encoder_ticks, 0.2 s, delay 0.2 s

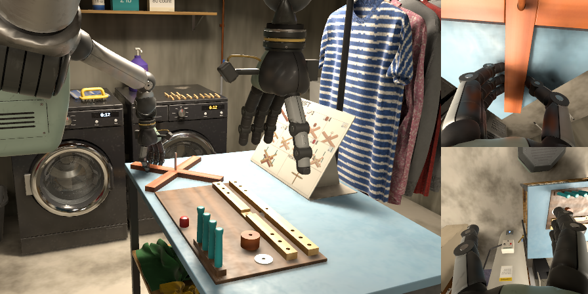R joints -14 133 24 125 -67 36 57, 415 -335 379, 0 0 -100, 0 100 0, 126, tips 0 -75 145, 23 74 147, 0 74 147, -23 74 147. L joints 73 71 -106 60 -55 13 128, 453 655 19, 7 -3 -100, -71 -71 -3, 30, tips 0 25 144, 23 -23 147, 0 -22 146, -23 -22 146. Torso joints 800. Base. Camera 82 -922 580, 36 89 -29, 93 -37 2
1887,3563,2327,3467,1289,2456,2701,126,0,-75,145,23,74,147,0,74,147,-23,74,147,2882,2859,836,2728,1421,2193,3505,30,0,25,144,23,-23,147,0,-22,146,-23,-22,146,800,0,0,2048

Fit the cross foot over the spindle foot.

1887,3563,2327,3467,1289,2456,2701,126,0,-75,145,23,74,147,0,74,147,-23,74,147,2881,2860,837,2730,1423,2193,3506,49,0,37,145,23,-34,147,0,-34,147,-23,-34,146,800,0,0,2048
